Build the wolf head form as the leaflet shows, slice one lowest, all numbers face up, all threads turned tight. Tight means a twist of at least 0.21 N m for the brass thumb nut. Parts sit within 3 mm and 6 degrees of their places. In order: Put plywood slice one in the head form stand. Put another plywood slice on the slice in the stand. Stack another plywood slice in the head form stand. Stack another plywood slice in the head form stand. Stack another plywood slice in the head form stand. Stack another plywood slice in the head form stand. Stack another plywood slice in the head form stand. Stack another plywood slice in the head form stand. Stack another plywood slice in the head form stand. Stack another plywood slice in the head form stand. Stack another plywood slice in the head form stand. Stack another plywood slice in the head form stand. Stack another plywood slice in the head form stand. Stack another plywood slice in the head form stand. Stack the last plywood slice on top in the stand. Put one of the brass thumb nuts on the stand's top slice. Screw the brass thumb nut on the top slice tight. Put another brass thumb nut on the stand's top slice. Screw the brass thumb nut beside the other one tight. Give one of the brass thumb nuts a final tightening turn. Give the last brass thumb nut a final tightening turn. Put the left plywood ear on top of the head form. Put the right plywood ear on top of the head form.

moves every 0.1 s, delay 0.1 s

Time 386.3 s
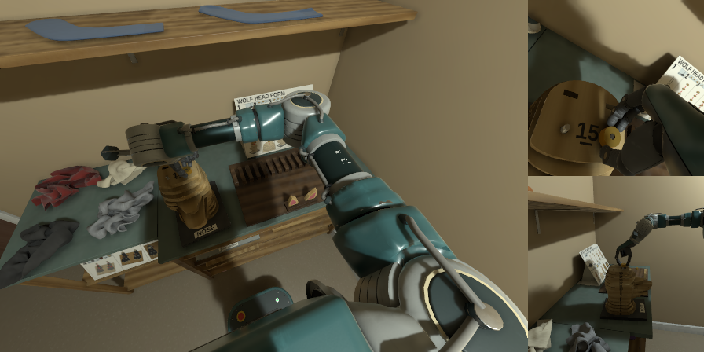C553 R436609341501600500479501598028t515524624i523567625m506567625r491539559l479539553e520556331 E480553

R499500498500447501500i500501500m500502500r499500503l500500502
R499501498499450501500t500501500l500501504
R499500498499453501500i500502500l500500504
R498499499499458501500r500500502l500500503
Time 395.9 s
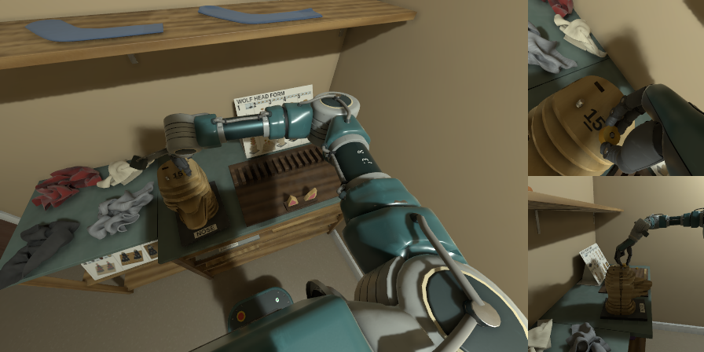C553 R436609341500600499432500573018t517529624i524563625m505562625r490543556l478542551e535558333 E480553

R499499498500497500500t505523492i497489496m501490495
R499499498500494500500t502509498i499496499m500496499
R498499498501497500500t500499500i501500500m499500500
R498499497501497500500i501501500m499501500
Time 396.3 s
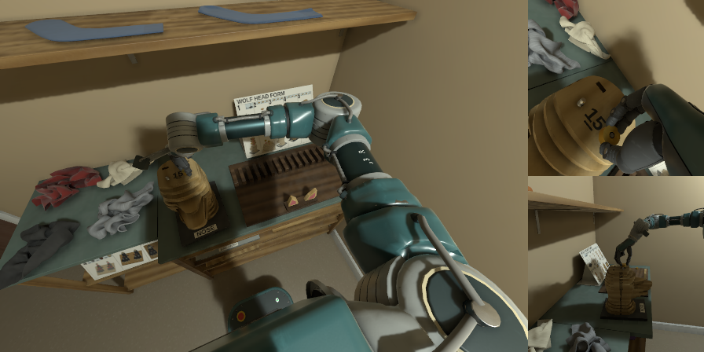C553 R436609341500600499429500570019t517528625i524564625m505562625r490543556l478542551e536558333 E480553

R498500497500481499500t500499500i500502500m500502500
R499500498500463499500t500499500i500503500m500503500e516494500
R500500499500457500500t500496500i500504500m500504500r500499501l500500501
R500499499500459501500t499497499m501505499r500498504l500498504
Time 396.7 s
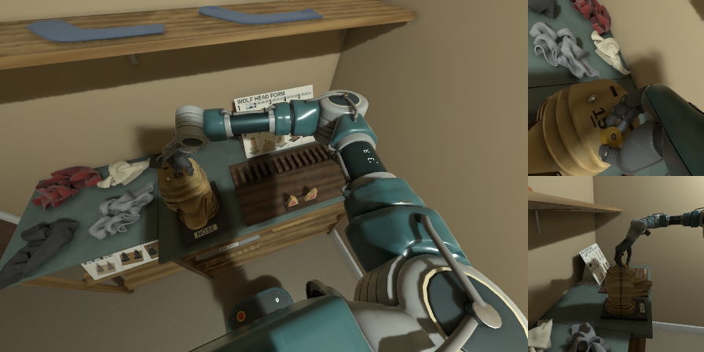C553 R436609341501600500409501541025t517525625i525566625m504565625r490543556l478542551e539557333 E480553

R500500499499460501500t498499499i499502500m502503500r500499503l500499503
R499499499499460501500r500499506l500499504
R499500499500459501500t499501500l500500503
R499500499500456500500l501498504
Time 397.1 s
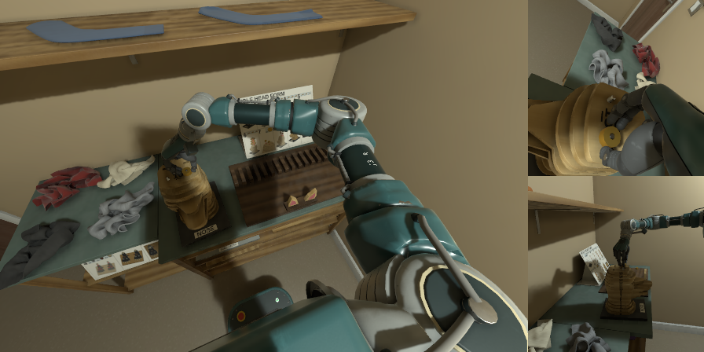C553 R436609341500600500400500491030t515524624i524569625m506569625r490541560l478541554e539560332 E480553

R500500498500453500500r500500502e464508498
R499499497500466501500r500500502l501499503
R499499498500485501500r500500502
hold
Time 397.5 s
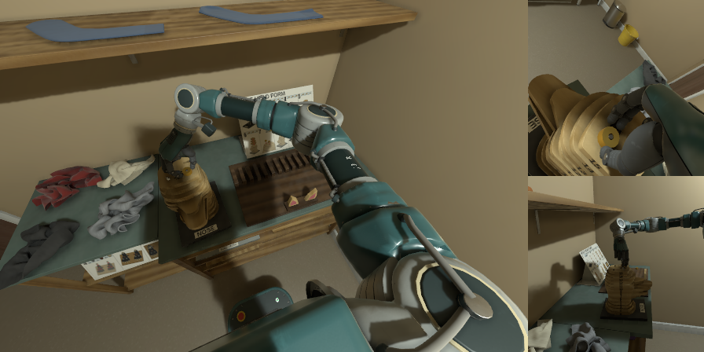C553 R436609340499600500424499435030t515524624i524569625m506569625r490541565l479539559e529563332 E480553

Rr500499501
hold
hold
hold
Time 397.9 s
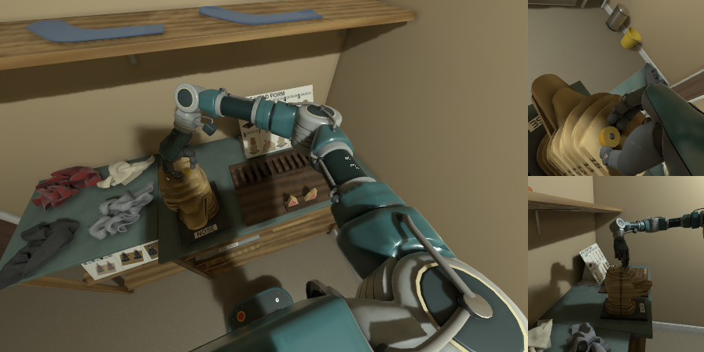C553 R436609341499600500425499434030t515524624i524569625m506569625r490540566l479539560e528564332 E480553

R499500500
hold
hold
R500500498
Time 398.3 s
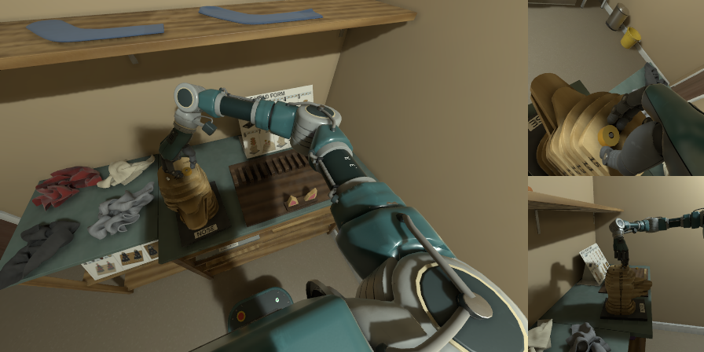C553 R436609341499600500425499434030t515524624i524569625m506569625r490540566l479539560e528564331 E480553

hold
Rt500504500i500497500m500496500
R500500498500499499500i500496500m500495500
R500500497500498499500t500504500i500496500m500495500
R500499497501500500500t500499500i500496500m500495500
Ri500496500m500499500
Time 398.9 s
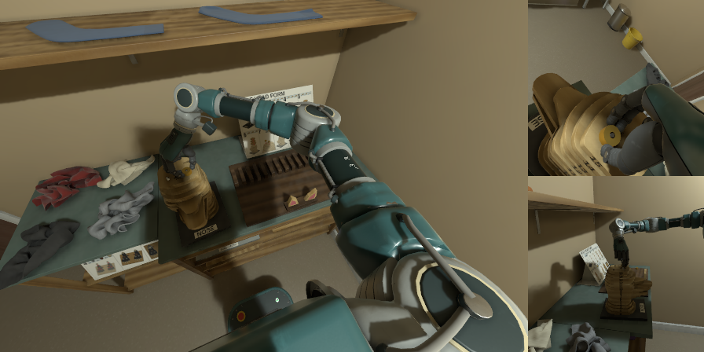C553 R436609341500600500426500433024t515527624i524565625m506565625r490540566l479539560e527563331 E480553

R500500498500500500500i500496500m500501500
Rt500505500i500499500m500497499
Rt501515497i499494498m500492497r500501498l500500498
R500500499500504500500t502521494i498491497m499489496r500500497
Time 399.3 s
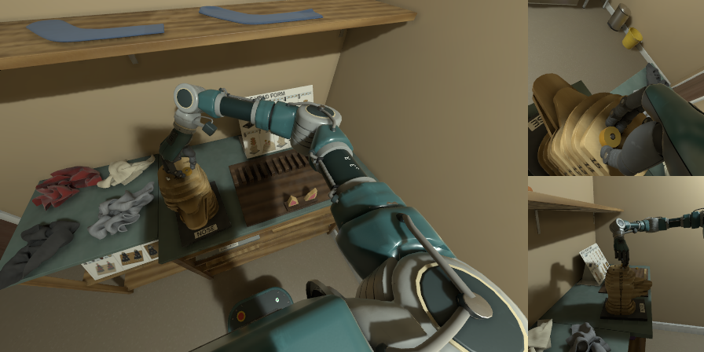C553 R436609340500600500425500433023t515525624i524563626m506564625r490540566l479539560e528564332 E480553

R500500499500511500500r500500497l501500497
R499499498500517500500t502520494i498490497m499489496r500500497
R499499499500519500500t504522493i498489496m500487495r500500497l501501497
R499499499500519500500t506525491i498488496m500485494r500500497e515495501
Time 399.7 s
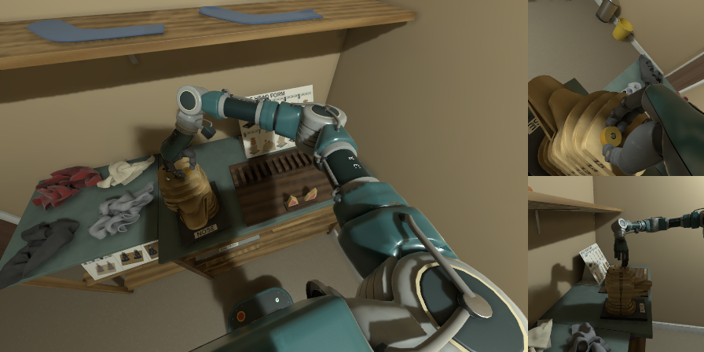C553 R436609340500600500417500444019t513528624i524562625m506563625r490540563l479539557e531564332 E480553

R499499500501519500500t508528490i498487495m499484493r500500497l500500498
R499500500501519500500r500500497l500500498
R499499500500519500500m499483493l500500498
R499499500500520500500t510528490i497488496r500501498l500501498
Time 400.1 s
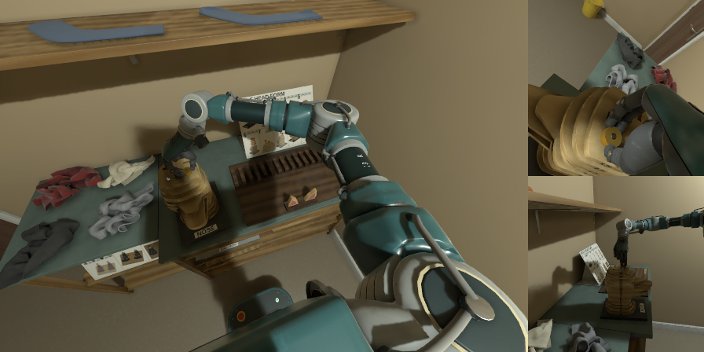C553 R436610341500600500405500469019t510529624i524561625m505563626r490540559l479540554e537562333 E480553

R499500500501520500500e508489501
R499500500501517500500
Rt512528490r499501499l500501499
R500499500500503500500
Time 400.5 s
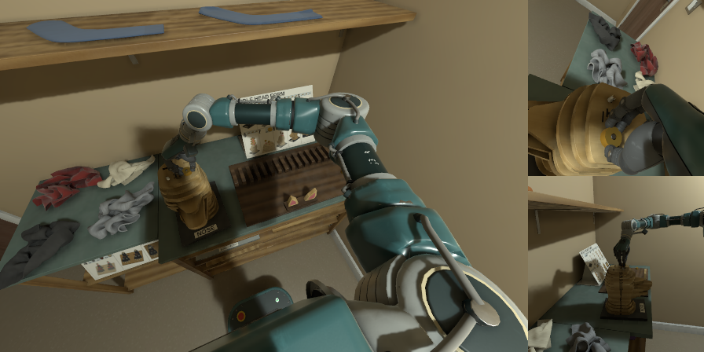C553 R436609341500600500400500495019t510528624i524560625m506563626r491541557l479541552e540558333 E480553

hold
Rt512529489r500502499
R500500500500504500500
R500500500500511499500
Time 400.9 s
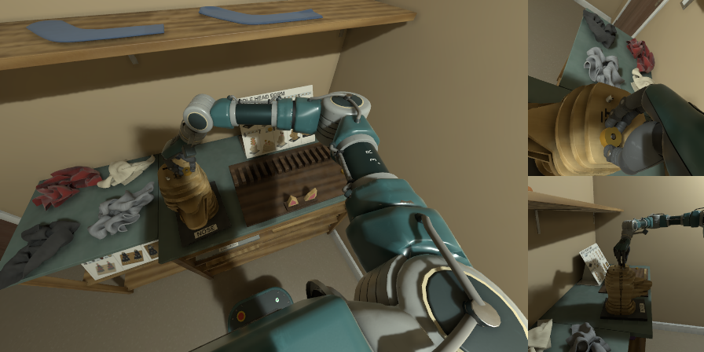C553 R436609341499600500400499497019t511528624i524561625m506563626r490542556l478541551e541558333 E480553

R499500500501517499500
R499500500501519500500t513528489i497487495m499483492
R500500500500517500500e501493500
R500500500500510500500
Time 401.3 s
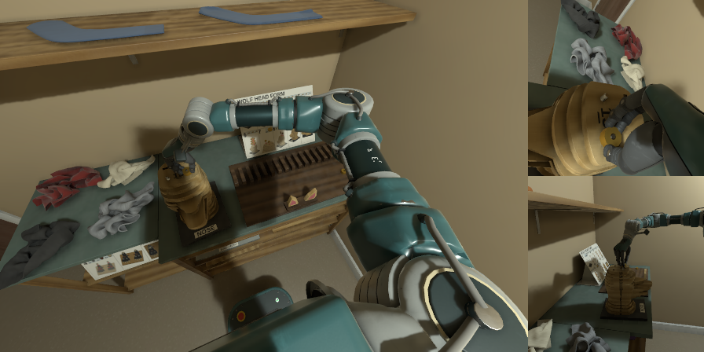C553 R436609341499600500401499517019t512528624i524561625m506563626r490543556l478541551e542556333 E480553

hold
hold
hold
R500500500500499499500t507518495i498492497m499490496
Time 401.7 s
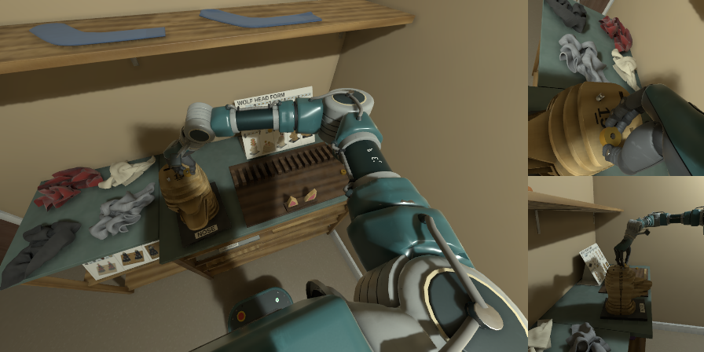C553 R436611341499600500403499525019t513528624i524561625m506563626r490543556l478541551e542556333 E480553

Rt501503500i500499500m500498500
Rt500499500i500501500m500501500
R500498499501502499500t500499500i500501500m500501500
R501490499t500499499i500502499m500502499
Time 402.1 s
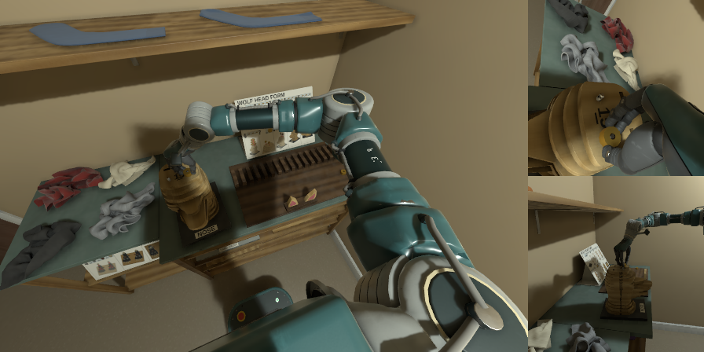C553 R436611341499600500403499524022t513526625i525563626m506564626r490543556l478541551e542556333 E480553

R504482500500501500500t500500499i499499500m500500499
R516483503500503500500t500496500i499503500m500505500
R528490505500504500500t501494500i499508500m500508500r500499502l501498503
R539496509500506500500t502495501r500498506l500498505
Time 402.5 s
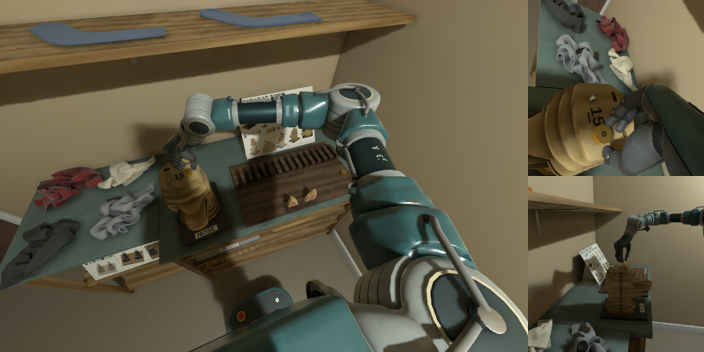C553 R439606342500600500404500527025t513525624i524565625m506566626r490543556l478541551e545553333 E480553

R546499512500507499500t502498500r500499504l500499504e541496492
R549502513500508499500r500499506l500500502
R549503513499508500500r500499505l500500502
R550506513499508500500r500498503
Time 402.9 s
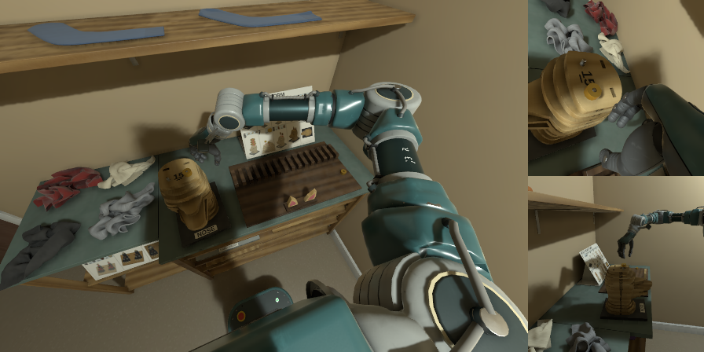C553 R455604346500600501406500535037t515521624i523572625m506573625r490542561l478540555e562552329 E480553

R550509513500507499500r500500502
R549513512500507499500r500500501l501500502e537502480
R548515512500508499500e536503478
R547515513500508500500e534502477
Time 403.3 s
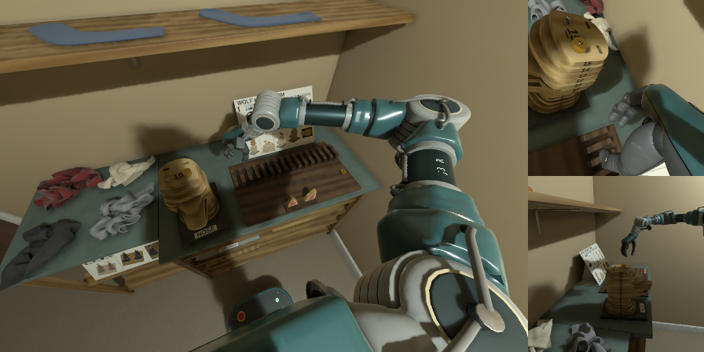C553 R479609353500600500412500547036t515521624i523572625m506573626r490540565l478539558e580553321 E480553

R547517513500507500500l500500501
R547517513500507500500
R548518512500508499500
R548517512500508499500
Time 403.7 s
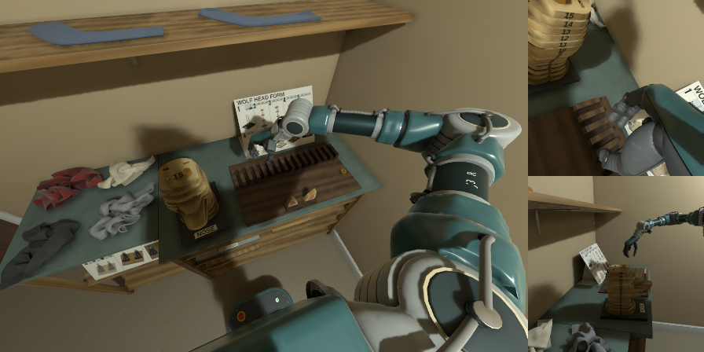C553 R500615359500600500418500557036t515521624i523572625m506573626r490540566l479539559e593555311 E480553

R548517512500507500500
R547517513500507500500
R547517513500507499500
R547517513500508499500
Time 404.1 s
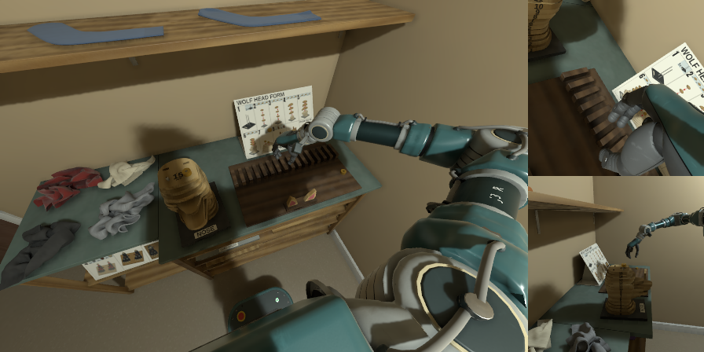C553 R521623365500600500425500566036t515521624i523572625m506573626r490540566l479539559e602556301 E480553

R547517513500508500500e511497485
R548517512500507500500
R548516513501507500500
R547517512501508499500
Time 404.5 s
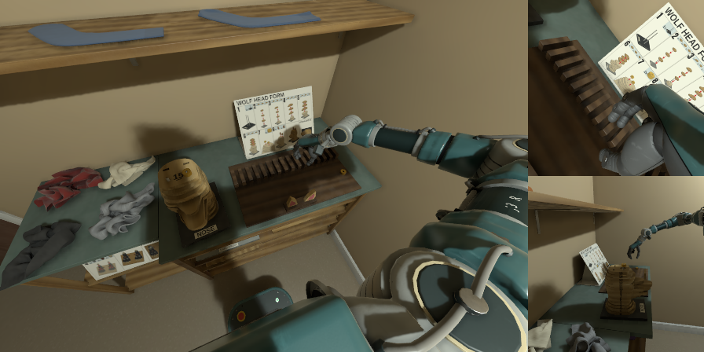C553 R541631371500600499432501574036t515521624i523572625m506573626r490540566l479539559e607556294 E480553

R547517512500508499500
R547517512500508500500
R548517513500507500500
R548516513500507499500
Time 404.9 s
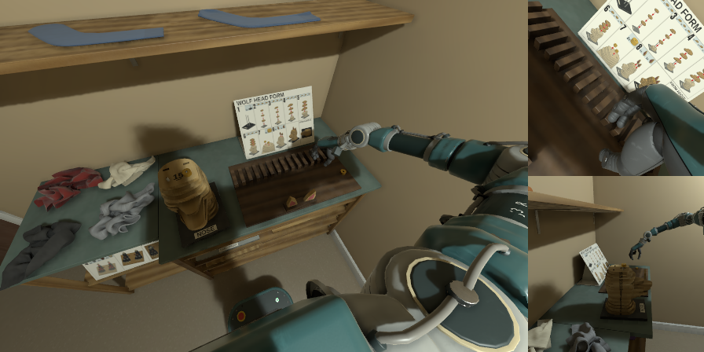C553 R562639377500600499441501581036t515521624i523572625m506573626r490540566l479539559e609557291 E480553

R547516513501508499500
R546516512501508500500
R546517512500507500500
R541517511500506499500e490511514
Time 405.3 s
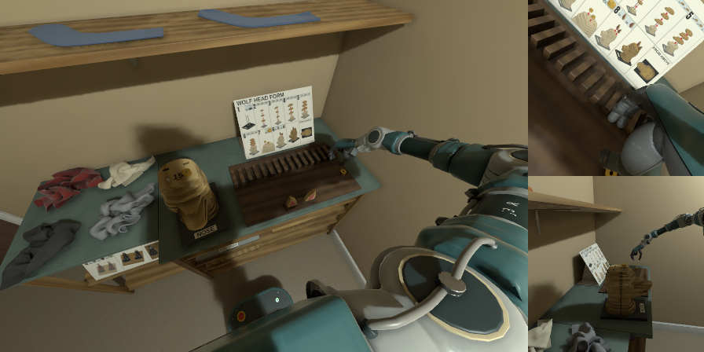C553 R583647383500600499451501587036t515521624i523572625m506573626r490540566l479539559e608559292 E480553

R534518509501506499500
R521519506
R510521500500502500500
R502513499
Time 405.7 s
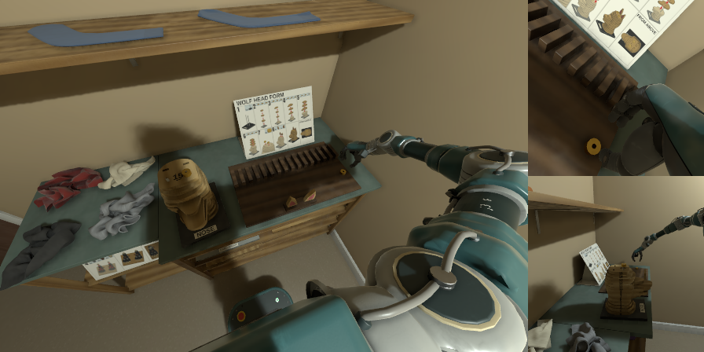C553 R598655388501600499458501591036t515521624i523572625m506573626r490540566l479539559e604564297 E480553

hold
R499499498
hold
Re501506499
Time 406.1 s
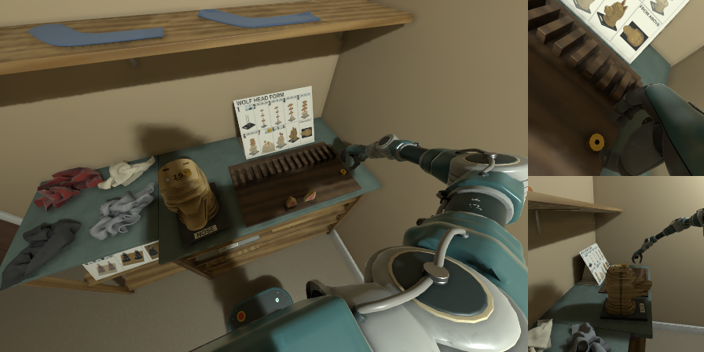C553 R599659388500600499458501591036t515521624i523572625m506573626r490540566l479539559e603567298 E480553

R499501499500503500500
R499504500500507500500
R500506500501511499500
R500509499501513500500
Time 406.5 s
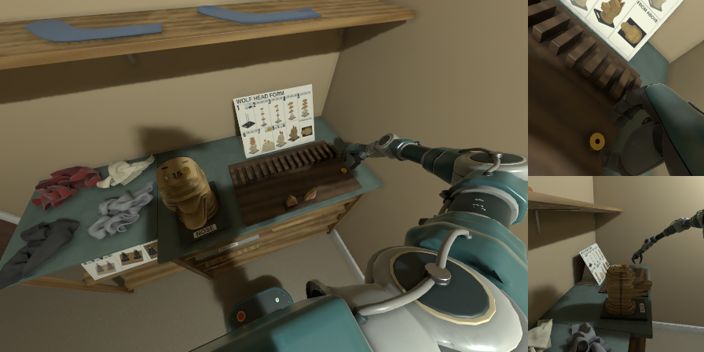C553 R599658388500600499463501593036t515521624i523572625m506573626r490540566l479539559e603566297 E480553

R501510499501513500500
R500511499500511500500
R499513499500506500500
R499515499500503499500
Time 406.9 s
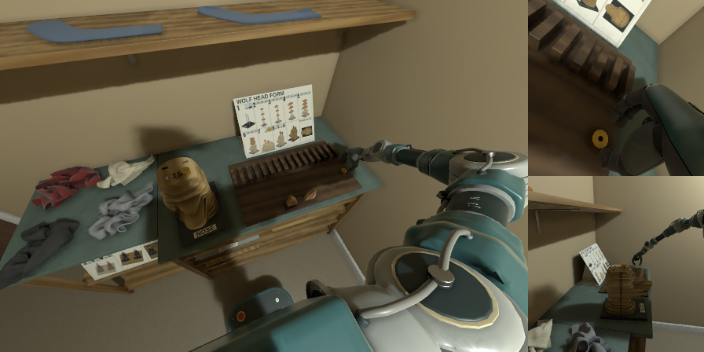C553 R600663388500600500480500598036t515521624i523572625m506573626r490540566l479539559e602566298 E480553

R499516498500501499500
R498514498t500502501i500498501m500497500
R499508497500501500500t500504501i500496501m500495500
R498501498501502500500t500504500i500495500m500495500
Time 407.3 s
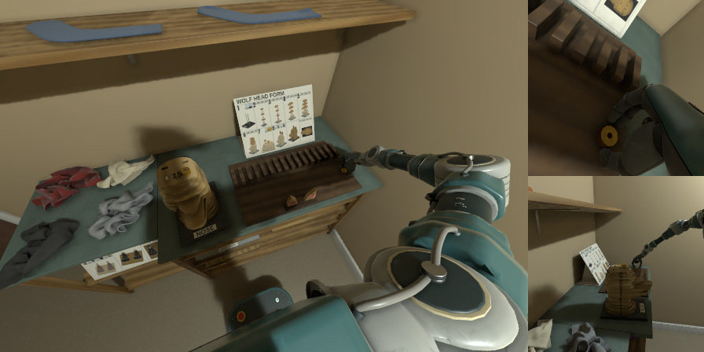C553 R600670388501600500482500598036t515521624i523572625m506572625r490540566l479539559e600571300 E480553

R498498499501500500500t500506500i500493500m500495500
Rt500505500i500493500m500495500
Rt500505500i500494500m500495500
R499498498500499500500t500500499i500499499m500494500
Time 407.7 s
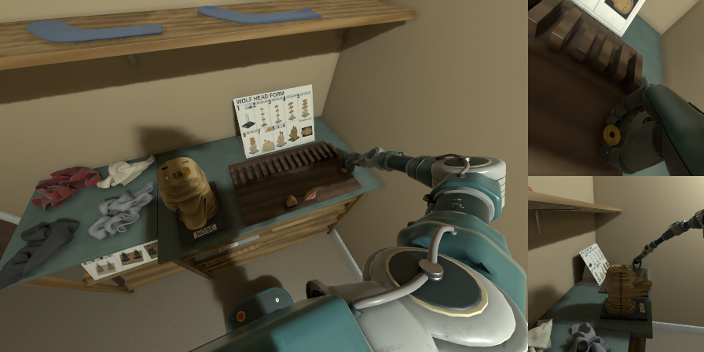C553 R600671388500600500483500599023t515527625i524565626m506566626r490540566l479539559e600572300 E480553

Rt500504499i500495499m500498499
Rt501510497i499493498m500497498r500500498l500500499
Rt501512497r500500497l501500497
Rr500500497
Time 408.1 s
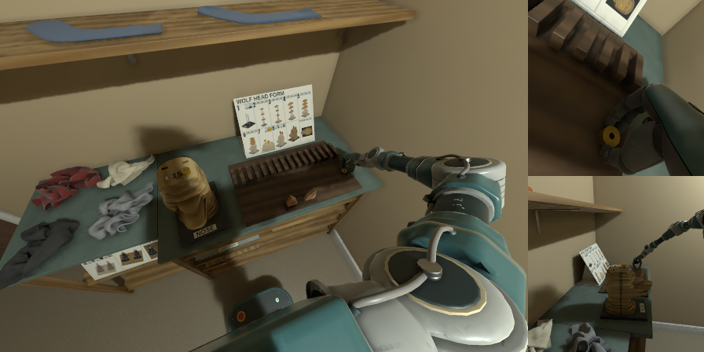C553 R600671388500600500482500598022t515527624i524563626m506563625r490540565l479539559e600572300 E480553

R498497498r500500497l501501497
R498496498r500500497
Rr500500497l500500498
Rm500496498r500500497l500500498
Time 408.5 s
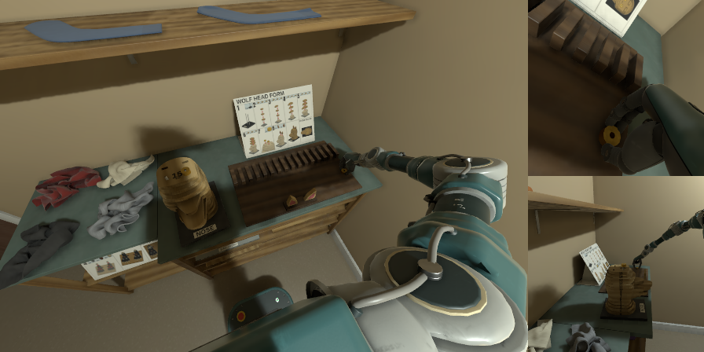C553 R600670388500600500482500598021t515528624i524564626m506564625r490540561l479540555e600572300 E480553

hold
Rr500501497l500501498
R497493498
R496483498
